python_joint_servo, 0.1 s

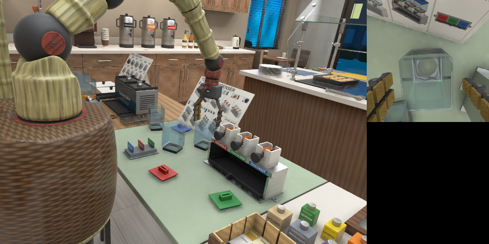R joints -1 50 15 74 0 41 -7, 728 16 895, -1 -1 -100, 15 -99 0, 102. Torso joints 329. Base. Camera -195 -728 1337, 67 65 -36, 72 -69 8
arm.servo_j([-0.024, 0.875, 0.253, 1.298, -0.006, 0.716, -0.127])
arm.gripper.move(0.102)
torso.move(0.329)
base.move(0.000, 0.000, 0.000)

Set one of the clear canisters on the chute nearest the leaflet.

arm.servo_j([-0.025, 0.905, 0.264, 1.284, -0.006, 0.686, -0.127])
